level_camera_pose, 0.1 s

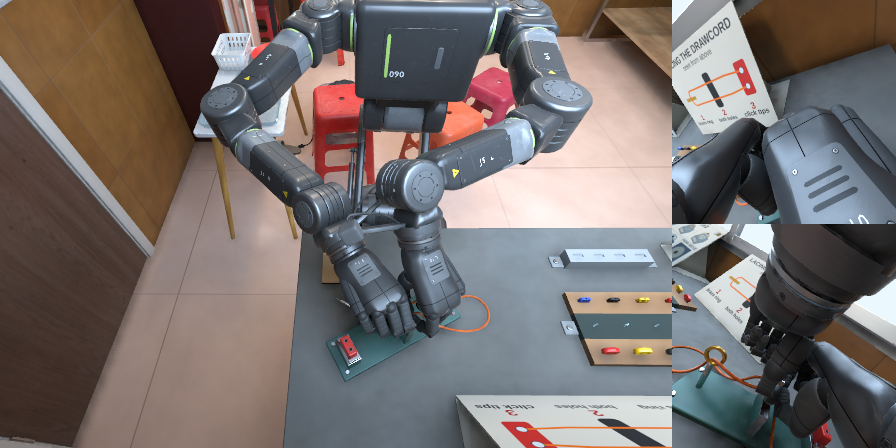R 84 534 198, 31 87 -38, 40 -48 -78, 0, tips 17 38 107, 19 52 109, 6 44 72, -10 40 63, -21 39 57. L 110 536 215, -10 99 -6, -49 0 87, 0, tips 18 -37 107, 19 -52 108, 7 -45 66, -10 -42 59, -21 -41 53. Base. Camera 593, -2 80 60, 100 2 0
R521634300531587462540452422000t500500500i500500500m500500500r500500500l500500500 L527634304490599494451500587000t500500500i500500500m500500500r500500500l500500500 B500500500

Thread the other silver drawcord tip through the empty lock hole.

Rt501504498i501495496m500500498r500500498l501500497 Lt500500499i499497498m500501501r500500503l500501503
